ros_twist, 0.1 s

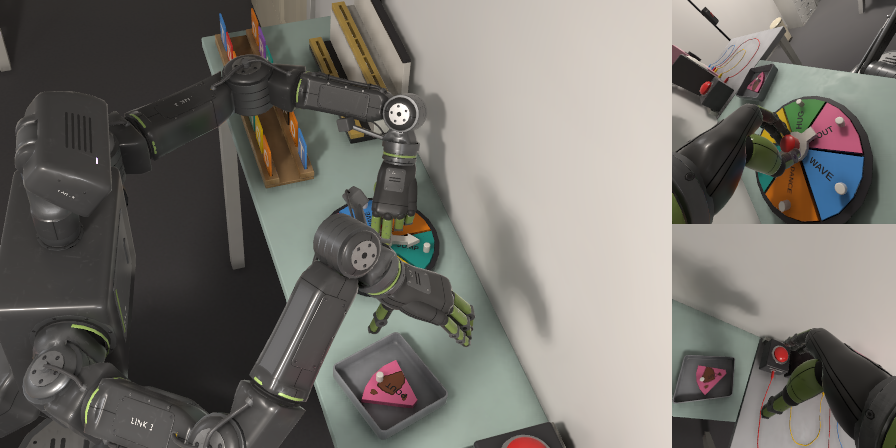R 535 -217 322, 0 0 -100, 100 0 0, 96, tips 15 -12 123, 21 106 124, 4 106 125, -13 107 122, -28 104 102. L 541 180 54, 0 0 -100, 23 97 0, 20, tips 25 -30 123, 22 -69 125, 5 -63 123, -10 -43 56, -22 -41 51. Camera 341 -1017 1478, 6 65 -76, 100 -7 2

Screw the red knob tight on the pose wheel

right_twist: {linear: {x: -0.005, y: 0.000, z: 0.002}, angular: {x: 0.00, y: 0.00, z: 0.00}}
right_gripper: {position: 0.096}
right_thumb: {thumb_x: 0.000, thumb_y: 0.000, thumb_z: 0.000}
right_index: {index_x: 0.000, index_y: 0.000, index_z: 0.000}
right_middle: {middle_x: 0.000, middle_y: 0.000, middle_z: 0.000}
right_ring: {ring_x: 0.000, ring_y: 0.000, ring_z: 0.000}
right_little: {little_x: 0.000, little_y: 0.000, little_z: 0.000}
left_twist: {linear: {x: -0.007, y: -0.001, z: 0.004}, angular: {x: 0.00, y: 0.00, z: 0.00}}
left_gripper: {position: 0.026}
left_thumb: {thumb_x: -0.003, thumb_y: 0.026, thumb_z: 0.001}
left_index: {index_x: 0.008, index_y: -0.025, index_z: -0.001}
left_middle: {middle_x: -0.001, middle_y: -0.020, middle_z: 0.000}
left_ring: {ring_x: 0.000, ring_y: 0.000, ring_z: 0.000}
left_little: {little_x: 0.000, little_y: 0.000, little_z: 0.000}
